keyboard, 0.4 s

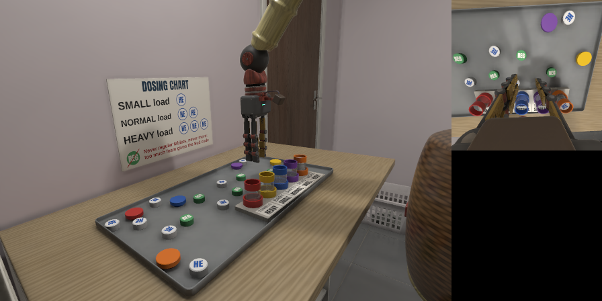R 89 213 742, 2 100 0, 66 -1 75, 43. Camera 316, -1 26 97, 100 5 0

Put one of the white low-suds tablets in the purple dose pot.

> a81 f25 s14
